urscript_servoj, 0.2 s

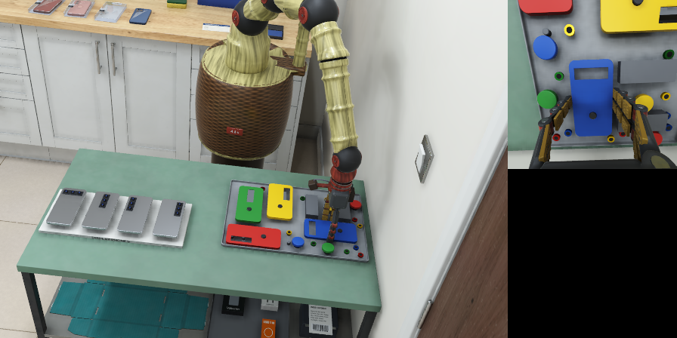R joints -35 49 22 76 0 33 -60, 572 377 24, 0 0 -100, -100 -8 0, 82. Torso joints 300. Base. Camera 1853 208 1220, -78 -6 -62, -14 99 9
servoj([-0.6063, 0.8541, 0.3897, 1.3223, 0.0013, 0.5702, -1.0502])
rq_move(97)
set_torso([0.300])
set_base([0.000, 0.000, 0.0000])

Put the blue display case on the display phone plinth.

servoj([-0.6044, 0.8231, 0.3865, 1.3400, 0.0015, 0.5861, -1.0521])
rq_move(104)
set_base([0.000, 0.000, -0.0001])
